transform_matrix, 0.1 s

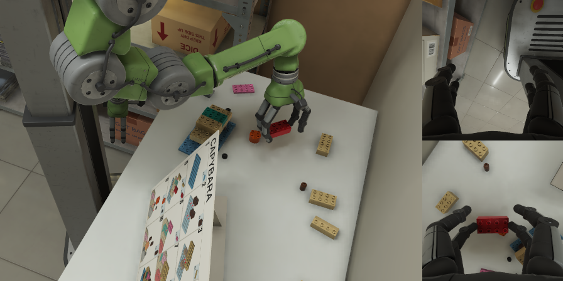R 434 -97 906, 8 -25 -97, -95 -32 1, 75, tips 18 -45 147, 18 45 147, -18 37 147, -18 -38 147. L -25 261 525, -8 13 -99, 0 -99 -13, 126, tips 18 74 147, 18 -74 147, -18 -74 147, -18 74 147. Base. Camera 135 -825 1815, 10 61 -79, 99 -8 6
right matrix: 0.309 -0.948 0.078 0.434 -0.915 -0.318 -0.249 -0.097 0.261 0.005 -0.965 0.906; gripper: 0.075; thumb: 0.018 -0.045 0.147; index: 0.018 0.045 0.147; middle: -0.018 0.037 0.147; ring: -0.018 -0.038 0.147
left matrix: 0.997 -0.005 -0.077 -0.025 0.005 -0.992 0.126 0.261 -0.077 -0.126 -0.989 0.525; gripper: 0.126; thumb: 0.018 0.074 0.147; index: 0.018 -0.074 0.147; middle: -0.018 -0.074 0.147; ring: -0.018 0.074 0.147
base: 0.000 0.000 0.000

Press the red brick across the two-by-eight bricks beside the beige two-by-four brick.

right matrix: 0.527 -0.838 0.139 0.413 -0.808 -0.545 -0.222 -0.090 0.261 0.005 -0.965 0.907; thumb: 0.018 -0.046 0.147; middle: -0.018 0.022 0.145; ring: -0.018 -0.023 0.145
left matrix: 0.997 -0.005 -0.078 -0.025 0.005 -0.992 0.126 0.261 -0.078 -0.126 -0.989 0.525
